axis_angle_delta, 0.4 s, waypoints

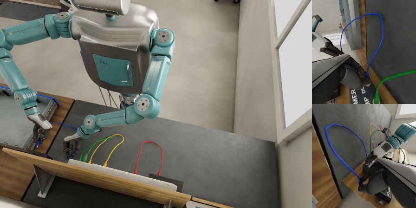R 528 -256 988, 77 -14 -62, -1 97 -23, 1, tips 10 33 125, 16 54 126, 6 45 64. L 549 -105 929, 79 3 -61, 0 100 5, 0, tips 16 -38 124, 17 -59 127, 6 -45 63. Base. Camera 765 380 1947, -51 -12 -85, -24 97 0

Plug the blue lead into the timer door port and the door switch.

right position: 0.1 0.0 0.0; gripper: 0.0; thumb: 0.4 1.1 -0.3; index: 0.1 -1.0 -0.3; middle: 0.0 0.0 0.0
left position: 0.7 0.4 0.0; rotation: 0.37 -0.56 0.74 0.5; thumb: 0.0 -1.5 -0.5; index: 0.2 1.7 -0.6; middle: 0.0 0.0 0.0
base: 0.0 0.0 0.0
